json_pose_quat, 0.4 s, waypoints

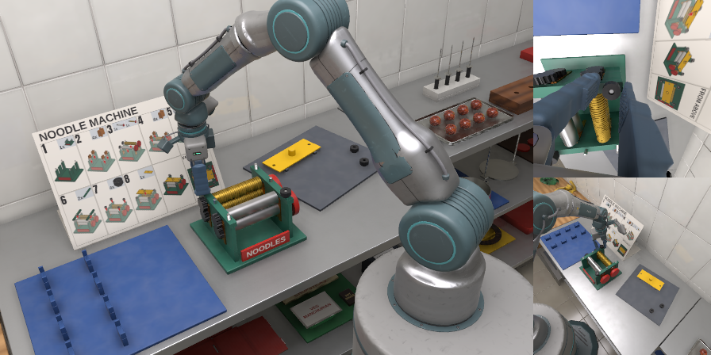R 634 86 145, 7 -5 -100, 85 -52 8, 34. Base. Camera -326 705 928, 62 -54 -57, -68 -73 -5
{"arm": {"position": [0.634, 0.086, 0.145], "rotation": [0.037, 0.872, 0.487, 0.018], "gripper": 0.034}, "base": [0.000, 0.000, 0.000]}

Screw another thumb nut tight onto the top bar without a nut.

{"arm": {"position": [0.634, 0.099, 0.145], "rotation": [0.023, 0.569, 0.821, 0.036]}}
